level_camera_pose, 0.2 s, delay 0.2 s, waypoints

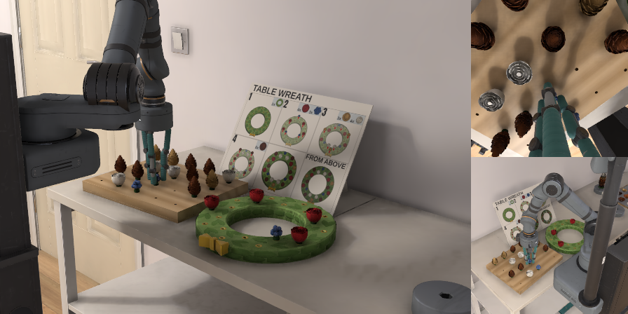R -211 595 1713, 0 100 1, 77 0 -64, 26. Camera 649, 0 30 95, 100 -1 0
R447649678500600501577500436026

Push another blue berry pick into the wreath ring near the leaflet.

R447645678500600500577500436020
